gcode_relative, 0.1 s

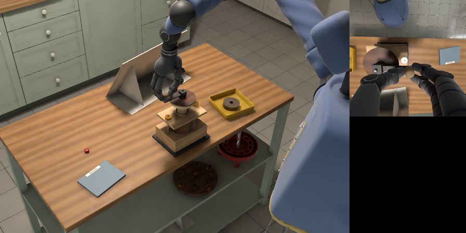R 678 -47 1126, 2 5 -100, 42 91 6, 13, tips 0 -18 175, 15 19 177, -15 17 177. Camera 24 1093 2122, 36 -67 -64, -87 -49 1

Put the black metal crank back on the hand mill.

G91 G1 X0.1 Y0.3 Z1.6 A0.0 B0.0 C0.0 S15.4
